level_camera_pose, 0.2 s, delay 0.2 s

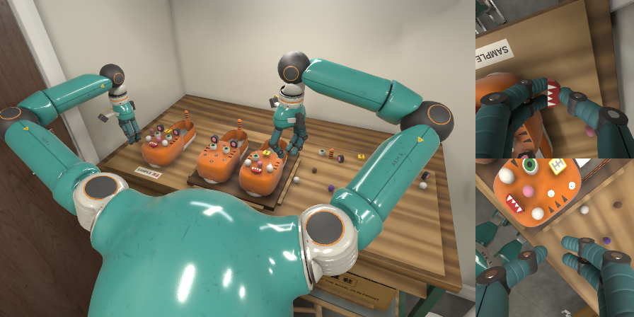R 119 487 640, 0 100 0, 86 0 51, 16, tips 0 -17 145, 12 16 146, -12 16 147. L -401 590 874, 0 100 0, -71 0 71, 9, tips 0 12 145, 12 -14 146, -12 -13 146. Base. Camera 678, -2 62 78, 100 3 0
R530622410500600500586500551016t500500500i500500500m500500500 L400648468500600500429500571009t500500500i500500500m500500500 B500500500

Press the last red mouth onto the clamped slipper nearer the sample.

R530622410500600500586500551017 L410636463500600500480500598000t500475486i500520492m500520491
